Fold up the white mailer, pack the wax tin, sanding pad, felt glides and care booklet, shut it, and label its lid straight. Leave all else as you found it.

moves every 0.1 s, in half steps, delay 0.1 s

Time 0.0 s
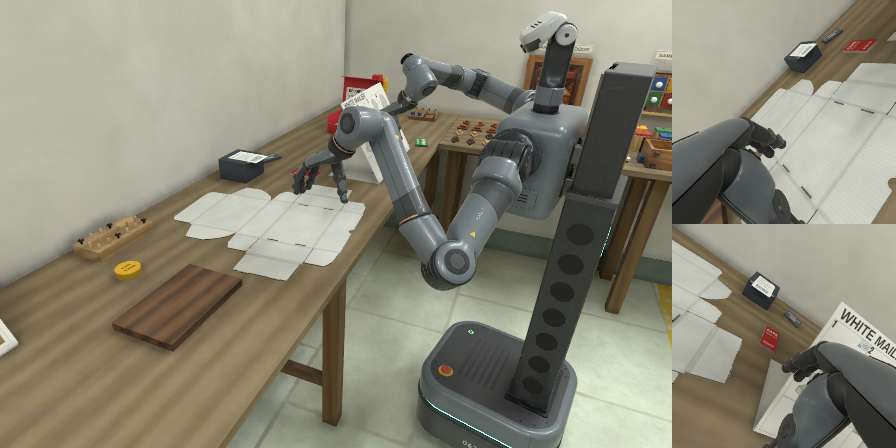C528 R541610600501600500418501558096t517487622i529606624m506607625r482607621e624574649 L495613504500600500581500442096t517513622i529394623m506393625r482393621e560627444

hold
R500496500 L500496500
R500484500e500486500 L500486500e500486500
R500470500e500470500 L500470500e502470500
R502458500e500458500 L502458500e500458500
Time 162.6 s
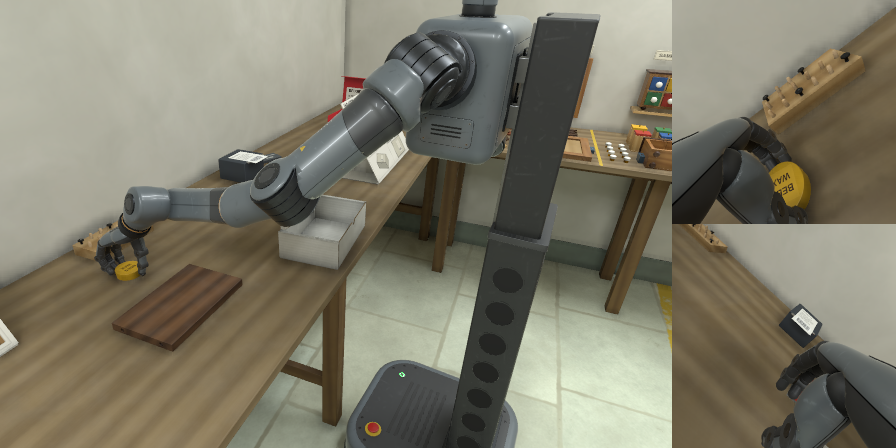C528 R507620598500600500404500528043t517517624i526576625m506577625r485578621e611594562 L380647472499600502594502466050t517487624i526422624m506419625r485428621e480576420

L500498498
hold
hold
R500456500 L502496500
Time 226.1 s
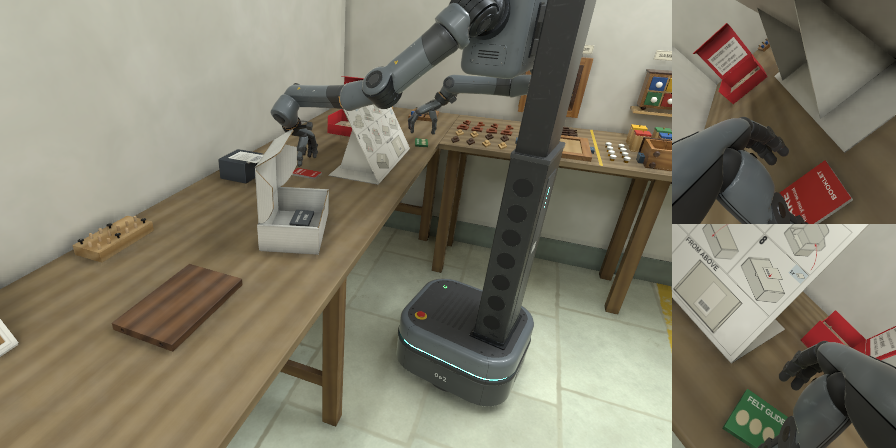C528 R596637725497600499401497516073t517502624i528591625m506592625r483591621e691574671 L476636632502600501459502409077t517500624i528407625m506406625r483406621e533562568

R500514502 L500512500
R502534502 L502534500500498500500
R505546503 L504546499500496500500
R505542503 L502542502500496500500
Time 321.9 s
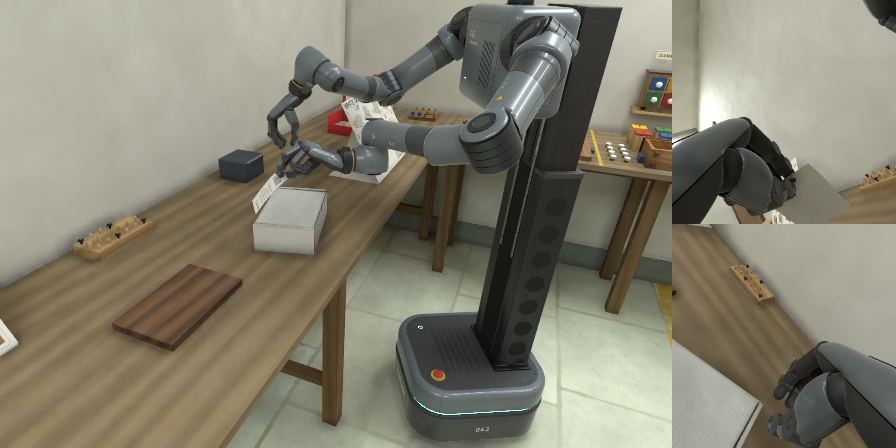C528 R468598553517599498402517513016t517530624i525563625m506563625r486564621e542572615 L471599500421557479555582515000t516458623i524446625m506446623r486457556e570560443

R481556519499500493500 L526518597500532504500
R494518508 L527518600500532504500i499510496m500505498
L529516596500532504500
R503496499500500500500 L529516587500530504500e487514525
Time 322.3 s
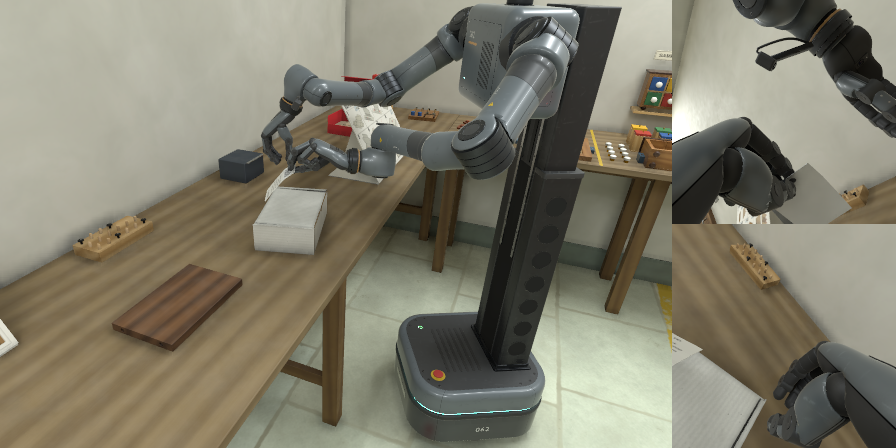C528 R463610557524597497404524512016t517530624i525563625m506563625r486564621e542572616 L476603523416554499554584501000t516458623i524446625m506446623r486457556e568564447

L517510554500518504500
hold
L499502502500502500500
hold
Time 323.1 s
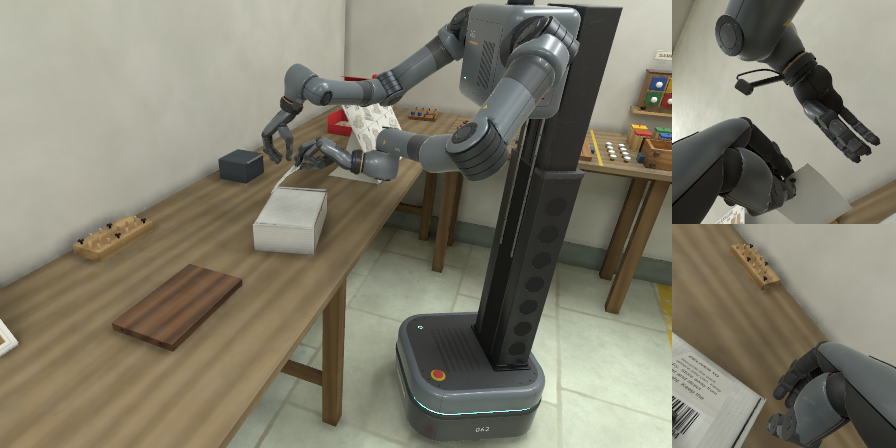C528 R463610556524597497404524512016t517530624i525563625m506563625r486564621e542572616 L479605533415552508552585494000t516458623i524447625m506446624r486457556e567566450

R472518420 L497530492503500499500
R474518421 L497526492
R482518434499502502500 L499522497
R495520450 L503520499
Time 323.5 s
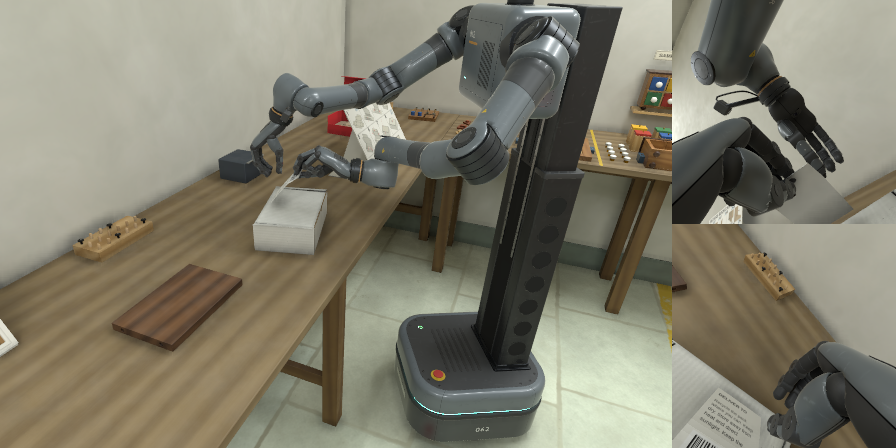C528 R458614539525597498404525512016t517530624i525563625m506563625r486564621e538567601 L478611531416553509553585496000t516458623i524447625m506446624r486457556e568568451

R510524467 L512524499
R520528479 L519526499
R526530489 L522526498
R530530495 L520528497
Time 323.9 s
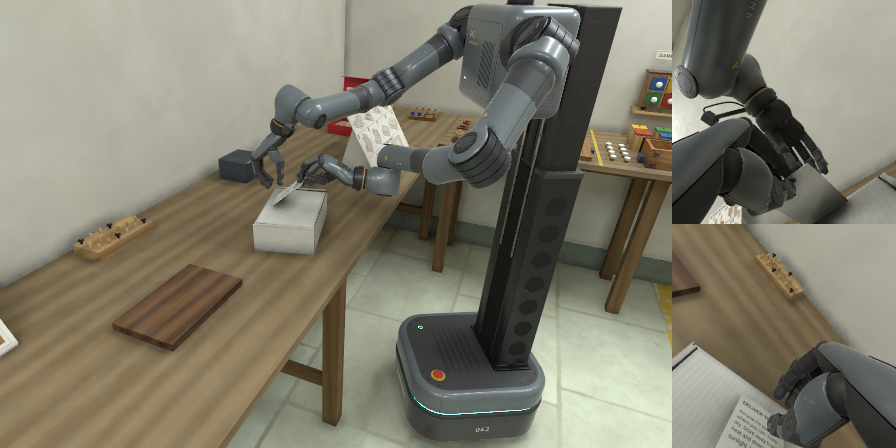C528 R460620532524597497404524512016t517530624i525563625m506563625r486564621e539567594 L481616531416553509553585495000t516458623i524447625m506446624r486457556e569571452

R528528499 L517532498
R523526499 L512530499e503508506
R514526498 L507518499
R505524498 Lt501490496m500506497
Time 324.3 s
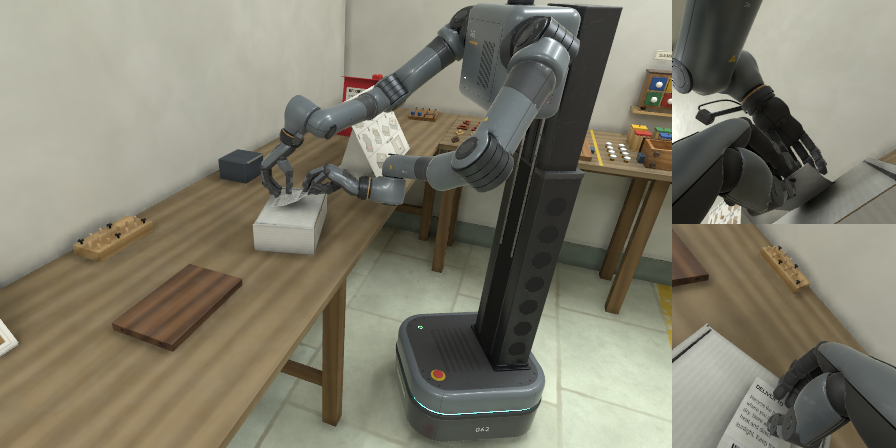C528 R466626532524597497404524512016t517530624i525563625m506563625r486564621e542572596 L484623530416553509553585495000t516458623i524447625m506446624r486457556e571573453

R504524497
R504524500
R504516502
hold
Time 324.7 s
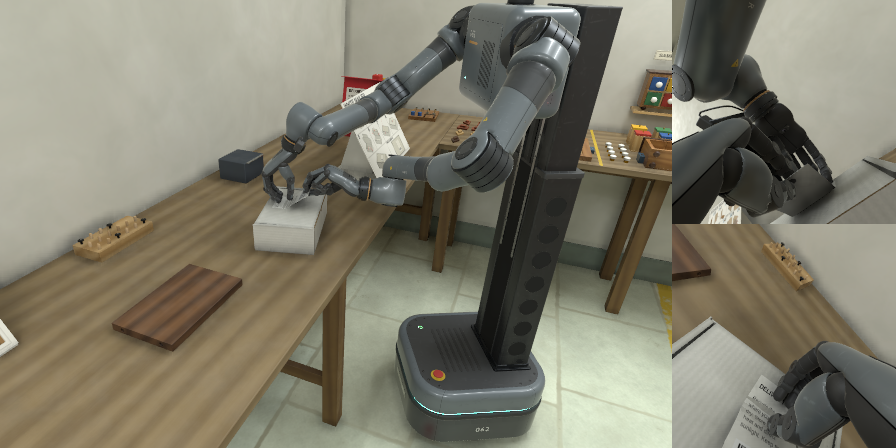C528 R466629531523597497403523512015t517530624i525561624m506562624r486564621e543573595 L484623530416553509553585496000t516459623i524447625m506446623r486457556e571574453

Ri500503501
hold
Ri500504502 Lt502492497i499507497m500504498
Rm500502501 Lt500497499i500502499m500501499
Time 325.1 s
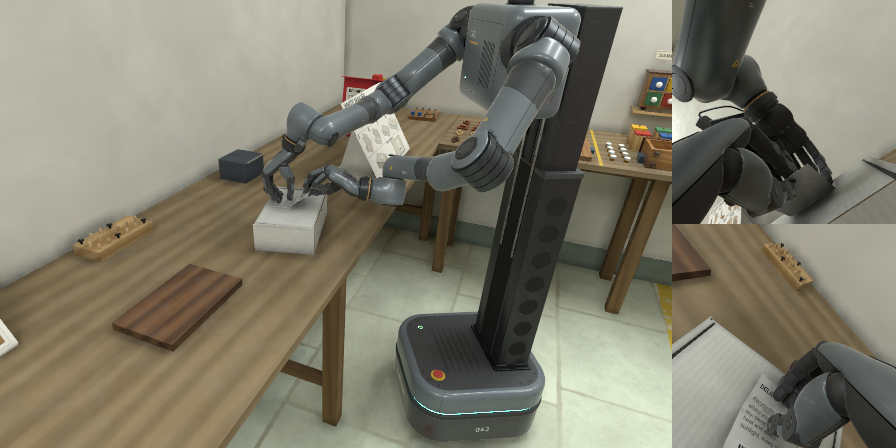C528 R466629531523597497403523512015t517530624i525561624m506562624r486564621e543573595 L484623531416553509553585496000t516459623i524447625m506446623r486457556e571574453

R504514502i500505502 Lt500501500i500499500m500499500
Lt500501500i500498500m500498500
Ri501506502 Lt500502500i500498500m500498500
Ri501507502 Lt500502500i500497500m500497500
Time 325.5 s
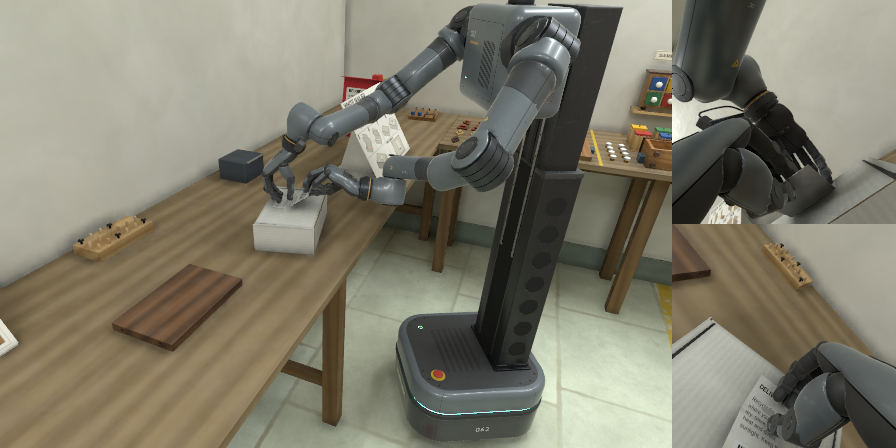C528 R466629531522597497403523512015t517530624i525560624m506563624r486564621e543573595 L484623531416553509553585495000t516461623i524446625m506445623r486457556e571574453

Lt500506500i501493500m500494500r500501502
Ri501508502 L498502499t501513500i501488500m500489501r500501505
Lt501515500i501490500m500491501r500501505
Ri501509502m500502501 Lt501513500r500501505
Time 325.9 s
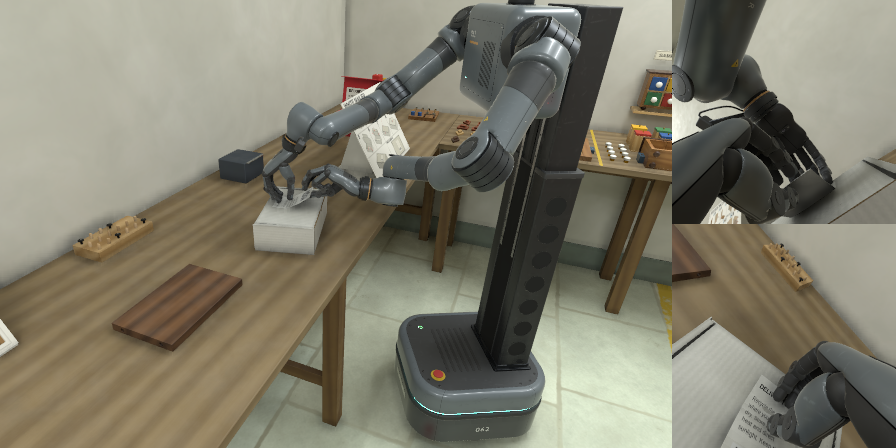C528 R466629531522597497403523512015t517530624i525561624m506563625r486564621e543573595 L484623531416553509553585495016t516469623i525437624m506437624r487458560e571574453

Lt501509500r500501505
Rm500502500 Lr500501504
Ri501510502 Lt501501500r500501503
Lt501499500r500501502
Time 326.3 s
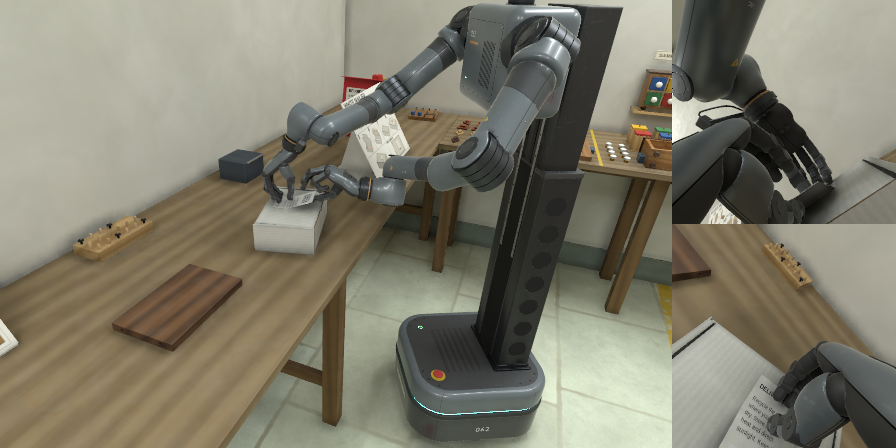C528 R466629531522597497403523512015t517530624i525561624m506563625r486564621e543573595 L484623530416553509553585495031t517480623i525433625m506433624r487459565e571574453

Lt501497500
Ri501510502 Lt501496500
Ri501511502 Lt501496500
R501518503m500500501 Lt501496500
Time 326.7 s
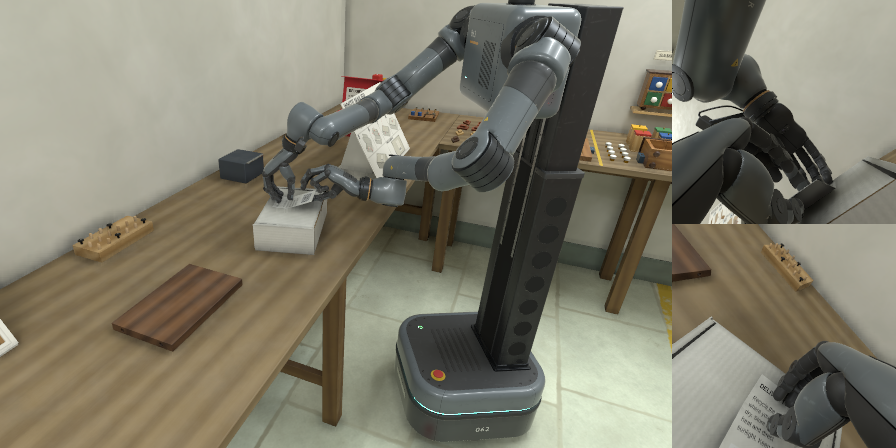C528 R466629531522597497403523512016t517530624i525562624m506564624r486564621e543573595 L484623530416553509553585495028t517478623i525433625m506433624r487460567e571574453

Lt501496500
hold
Ri501512503 Lt500498501
hold
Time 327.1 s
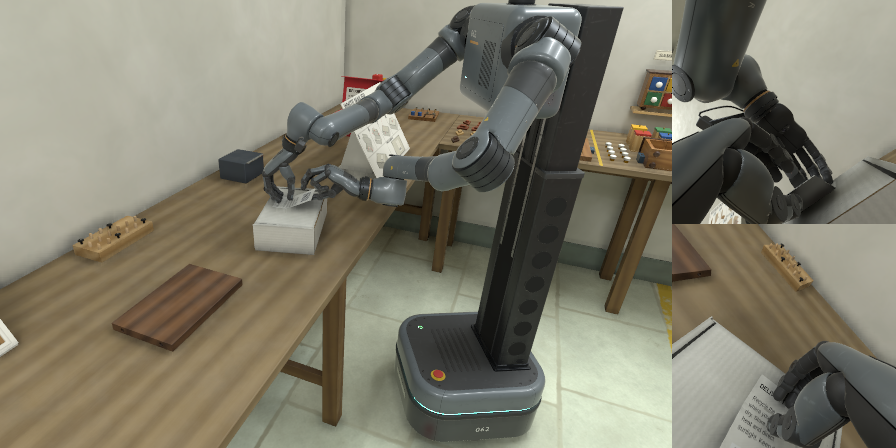C528 R466629531522597497403523512015t517530624i525561624m506563624r486564621e543573595 L485623530416553509553585495024t517474623i525433625m506433624r487460567e571574453

Ri501513503
Lt500499500
hold
L496504500
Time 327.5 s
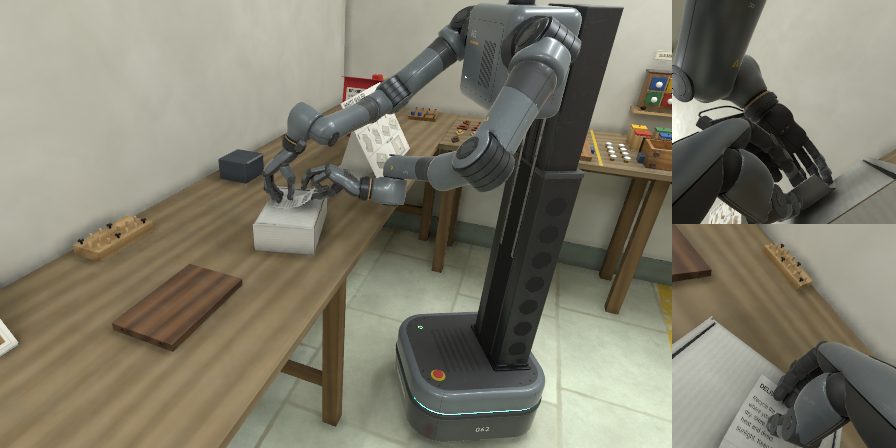C528 R466629531522597497403523512016t517530624i525562624m506563625r486564621e543573595 L485623531416553509553585495024t517473624i525433625m506433624r487460567e571574453

Ri501514503 L494504499
L494504499t500501500
hold
hold
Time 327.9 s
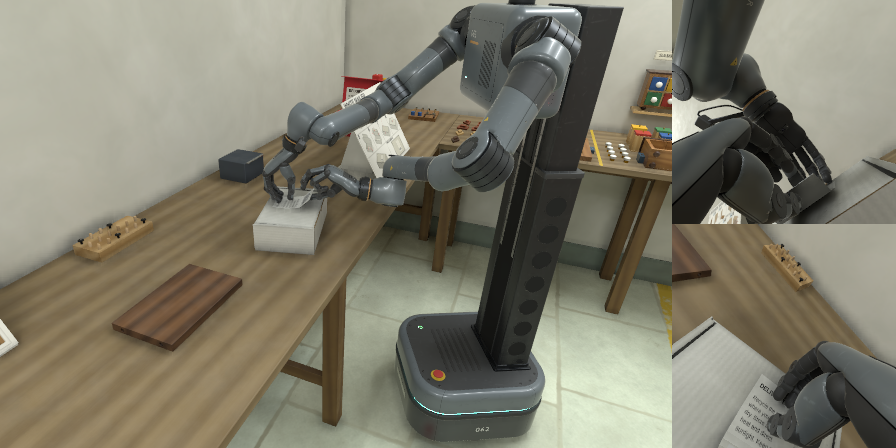C528 R467629531522597497403523512016t517530624i525562625m506563625r486564621e543573595 L484623531416553509553585495024t517473624i525433625m506433624r487460567e571574454

Ri501514502 Lt500501499
L501504498
Ri501515502 L511508497
L523510494
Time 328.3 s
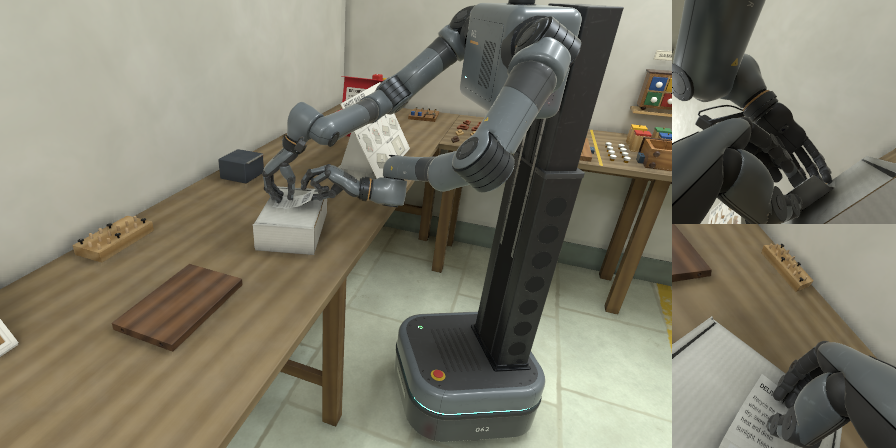C528 R467629531522597497403523512016t517530624i525562624m506563625r486564621e543573595 L485623530416553509553585495025t517474623i525433625m506433624r487460567e571574454

L538506493t500499500
L552502487
Ri501515503 L567498476e532490465
L565494475e529486466
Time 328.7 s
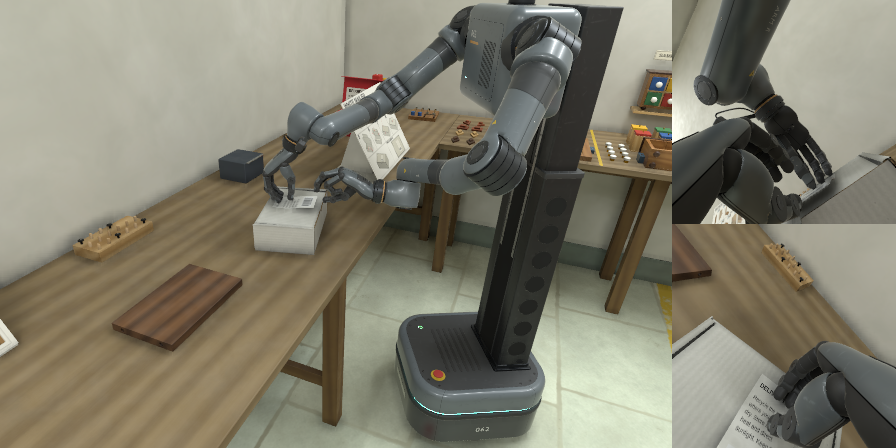C528 R467629531522597497403523512016t517530624i525562624m506563625r486564621e543573595 L495624528416553509553585495024t517473623i525433625m506433624r487460567e576574450

Ri501516503 L535498485
R499518502
Rm500500499
hold
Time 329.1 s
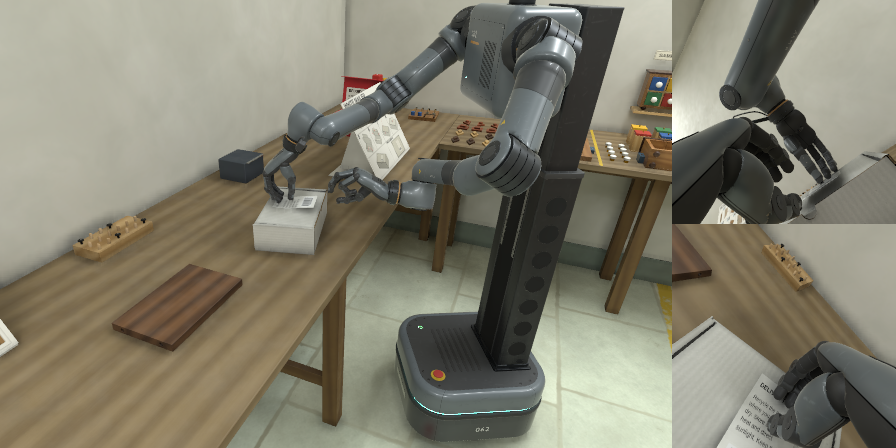C528 R467629531522597497403523512016t517530624i525563624m506563625r486564621e543573595 L503623526416553509553585495024t517473623i525433625m506433624r487460567e580572446

hold
R504520500503500511500t500498500i502517503m500502500r500501500 L498536504500502500500
R508522497505498525500t500493500i502524502m500507501r499507500e517522527 L501570507
R510522498505498525500t500487500i503531500m500512501r499511500 L500578509498502499500
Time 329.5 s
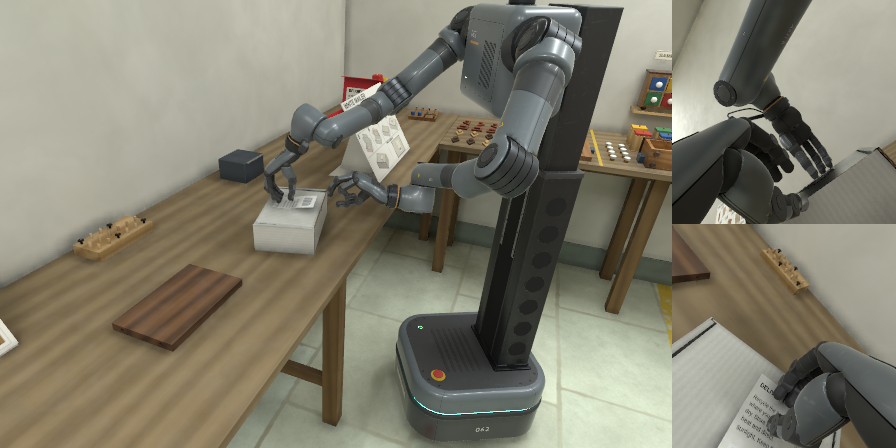C528 R467629531515599498402515512018t517529624i525563625m506564624r486564621e544574596 L503628526416553509553585495024t517473623i525433625m506433624r487460567e580574447

R510522498504500518500t500484500i504539497m500516500r499514500 L495568509
R507524499503500511500t500482500i504542494m500518500r499513500 L485554503500502500500
R504524502502500505500t500481500i504541491m500519500r499516500 L478538502
R506520501502500501500t500475499i501510498m500526500r498518500 L483520502
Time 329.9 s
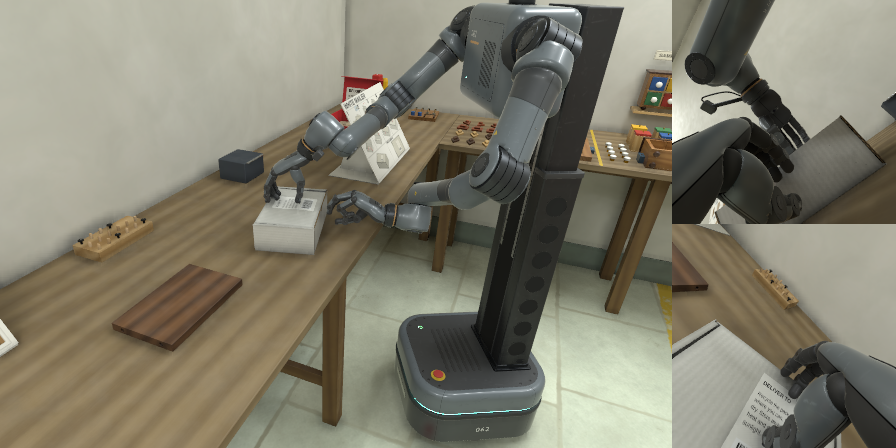C528 R469630530501600499401501511060t517515624i529604622m506578623r484580622e547578601 L501641528415552510552585494024t517473623i525433625m506433624r487460567e580581455

R507518504t500476498i499493504m500529501r498517499
R503516504t500486498i498485506m500531499r499511499
R500516504t500497500m500525498
R500518504t500504501m500519498
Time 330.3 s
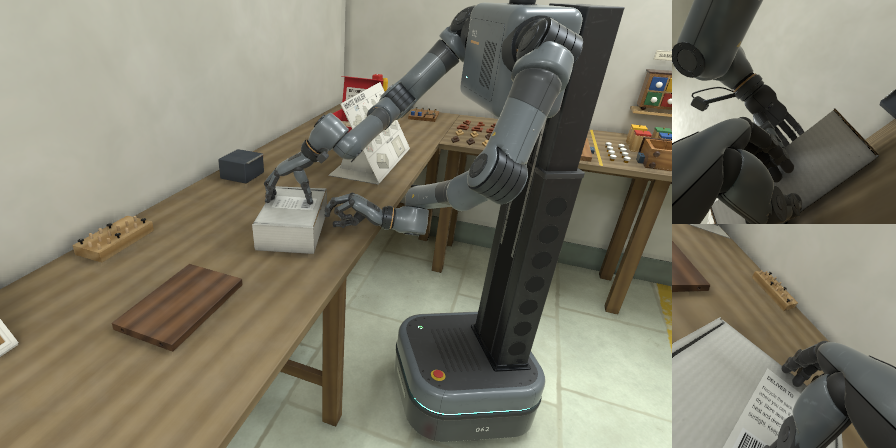C528 R470630530499600500401499511096t516489622i529603624m506602623r483599621e548579601 L501642528415552510552585494024t517473623i525433625m506433624r487460567e580582456

R502514505
R504514505t500505502i500497501m500498502
R504512505t500511502i499492502m500488503
R505512503t500519503i499487503m500485503
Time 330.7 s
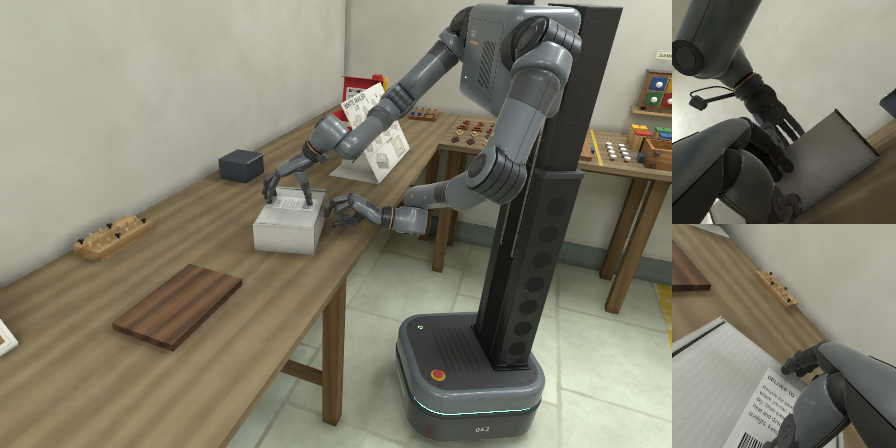C528 R471631530499600500401499511096t517493624i529603624m506614623r483599621e549579602 L500643528416553510552585494024t517473623i525433625m506433624r487460567e580582456

R505512503t501527502i499482503m500485502
R507514504t501525501i499482502m500487502r500497500
R510516503t501521500r500501500
R507520504t501512500i500493501r500501500
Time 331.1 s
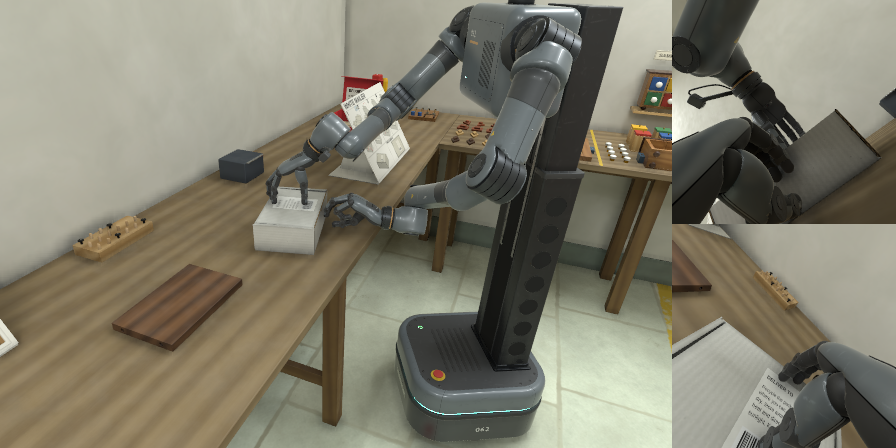C528 R472630530499600499401499511066t517513626i527590626m506601625r483598621e549580602 L500643528416553510552585494024t517473623i525433625m506433624r487460567e580582456

R505520503t500501499i500496500m500497500r500496500
R507520504t500491499i500501500m500499500
R510520503t500485498i500504499m500501500
R510520503t500484498
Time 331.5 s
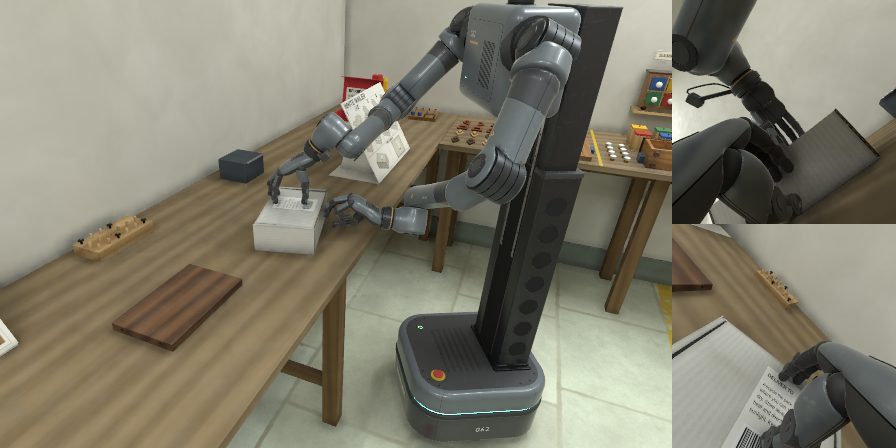C528 R473630530500600500401500511068t517513626i528592626m506602624r483595621e549580602 L500643528416553510552585494024t517473623i525433625m506433624r487460567e580582456

R510520503i500503499
R507518504t500494499m500498501
R505516503
R507516504
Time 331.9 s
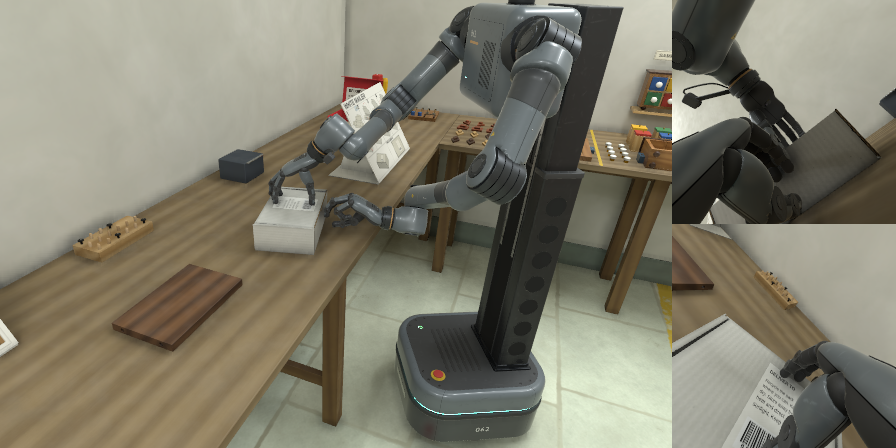C528 R474631530498600500401498511087t517498624i528597625m506607623r483594621e550581603 L500643528416553510552585494024t517473623i525433625m506433624r487460567e580582456

R508516502
Rt500499500
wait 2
Ri500498501
hold
L500500500
Ri500497500
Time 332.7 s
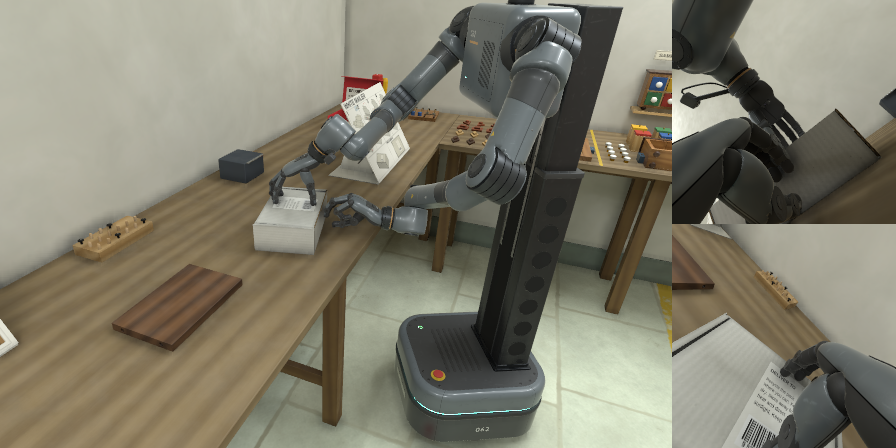C528 R475631530498600500401498511090t516497624i528599625m506608623r483594621e550581603 L500643528416553510552585494024t517473623i525433625m506433624r487460567e580582456

Rt500503501i500496501m500493502
Rt500504501i500495501
Rt500503501
Rt501505501i500494501
R504518502499500497500t501509501i499492501m500491502
R505520503500500500500t501512501i499490501m500490502
Ri500494501r499506500
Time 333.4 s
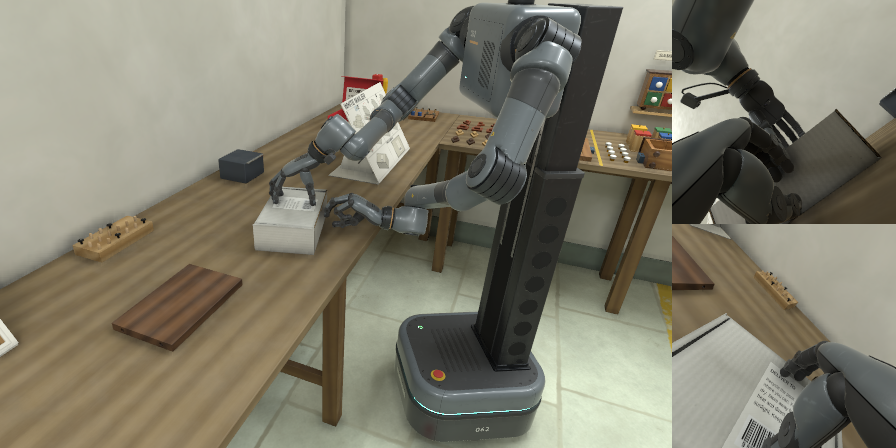C528 R474631530497600500401497511088t516498625i528598625m506607624r483594621e550581603 L500643528416553510552585494024t517473623i525433625m506433624r487460567e580582456

Rt501507501i500499501m500496500
R500522504503502499500t501504500i500499500r500499500
Rt501502500i500500499m500497500
Rt501499500i500504499r500501500
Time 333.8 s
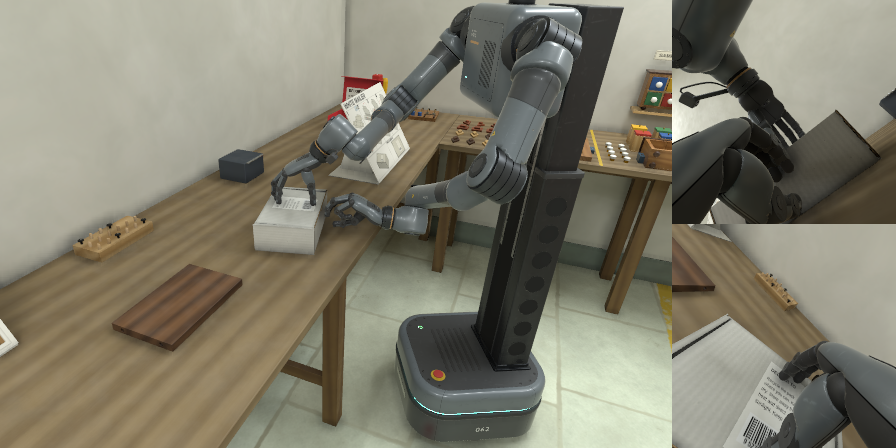C528 R475630530497600500401497511081t516500625i528593626m506603624r483599621e551581603 L501642528416553510552585494024t517473623i525433625m506433624r487460567e580582456

R500518504t501498500 L501500498t500504500i500496500m500496500
R500502504t501497500i500504500r500505500 L519490494t500508500i501492500m500492500e503492486
R501480507t501494499i500504500r500503500 L537480485e510484472
R504452514t500493499i500504500r500502500 L541470474
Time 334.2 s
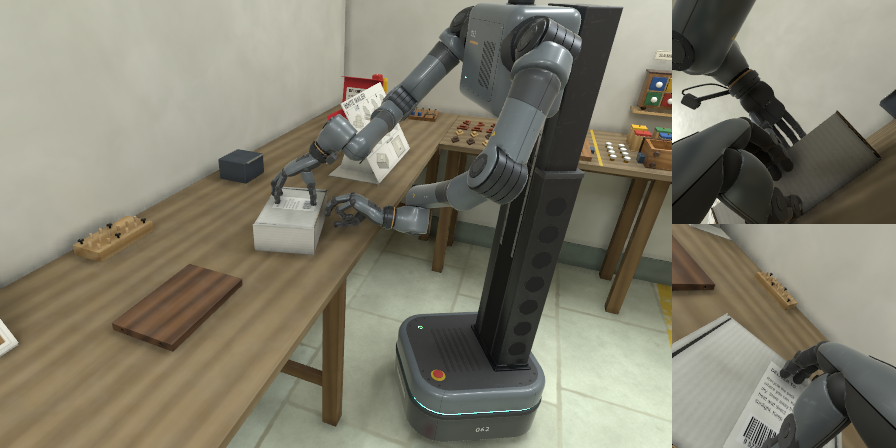C528 R475630530497600501401497511085t516499624i528597625m506602624r483600621e550581603 L502642527416553510552585494030t517476623i526430625m506430624r487460567e580581455

R512432520i500503500 L538462461m500498500
R519424528r500501500e493494535 L535458451
R521418533e494492537 L530456443
R522416536e497492532 L524454441
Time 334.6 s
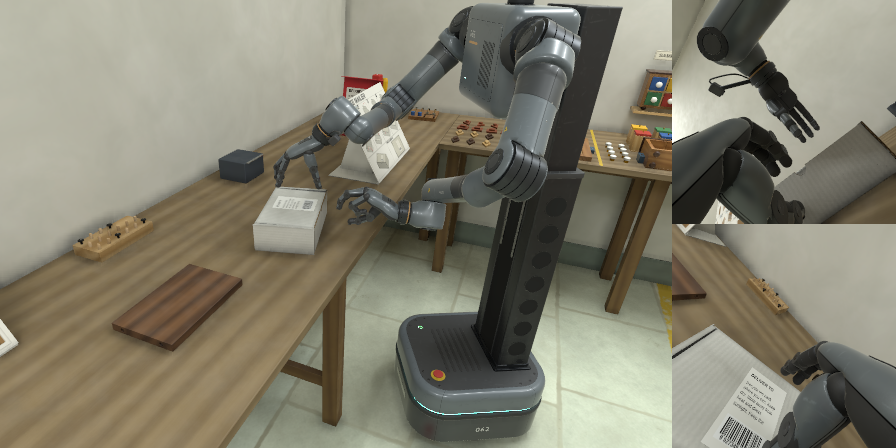C528 R477620533497600501401497512093t516492623i529601625m506602624r483601621e550581609 L510635521416553510553585494040t517481623i526425625m506425624r487460567e585574444

R521422533 L523456444
R514452521 L516474465
R505484507
R499500502
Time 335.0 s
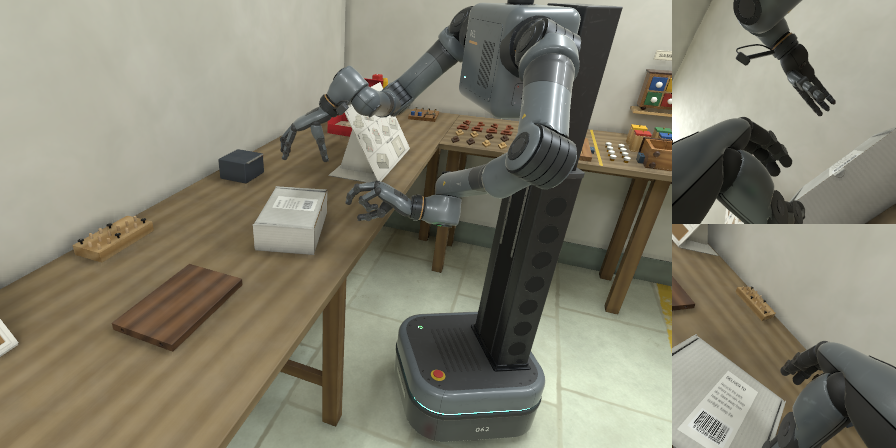C528 R481602541497600500401497512093t516492623i529601625m506602624r482602621e549579615 L516625509416553510553585494040t517481623i526425625m506425624r487460567e590564435

hold
hold
hold
hold
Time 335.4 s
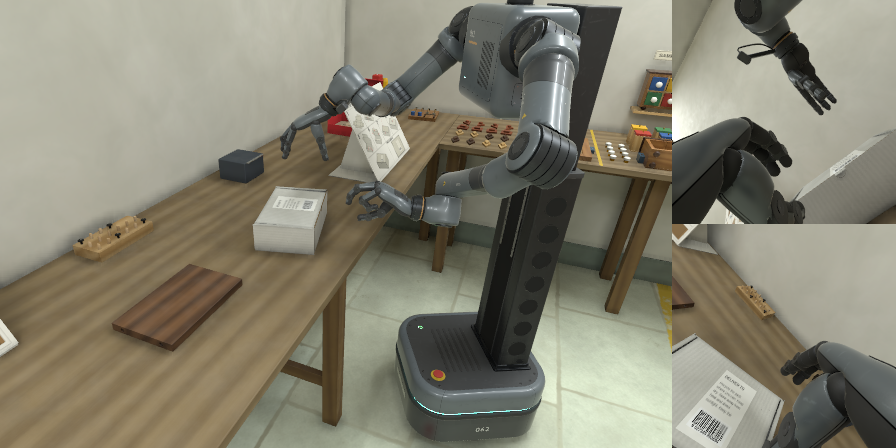C528 R481602541497600501401497512093t516492623i529601625m506602624r482602621e549579615 L515625509416553510552585494040t517481623i526425625m506425624r487460567e590564435

R501500498 L501498498
R501500498
L500500500
hold
